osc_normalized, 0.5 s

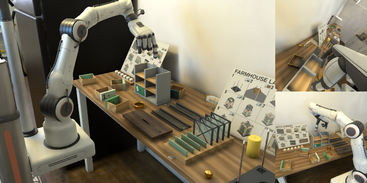R 634 114 284, 10 1 -99, 12 -99 0, 76, tips 22 0 177, 22 133 178, 9 62 106, -14 57 94, -30 55 85. Base. Camera -219 -1158 694, 48 78 -39, 85 -53 -2

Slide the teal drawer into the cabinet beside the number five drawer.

[0.599, -0.329, -0.144, -0.026, 0.118, 0.113, -0.12, 0.000, 0.000, 0.000, 0.000, 0.000, 0.000, 0.000, 0.000, 0.000, 0.000, 0.000, 0.000, 0.000, 0.000, 0.000, 0.000, 0.000, 0.000]
